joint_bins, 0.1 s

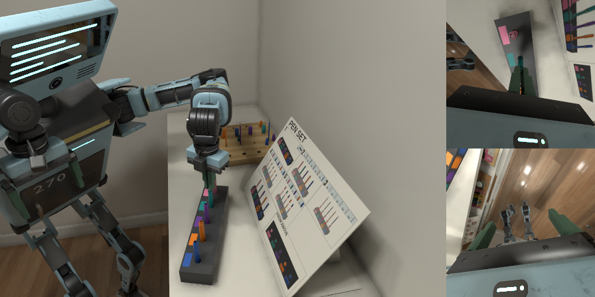R joints 150 34 -80 121 -56 99 -88, 347 -115 1065, 0 0 -100, 0 -100 0, 110. L joints 135 49 -94 110 -80 93 -24, 489 230 931, 0 -1 -100, 100 9 0, 4. Torso joints 334. Base. Camera 952 -259 1489, -54 65 -54, 79 62 -4

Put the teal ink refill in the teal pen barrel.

128 128 128 128 128 128 128 255 128 128 128 128 128 128 128 51 128 128 128 128
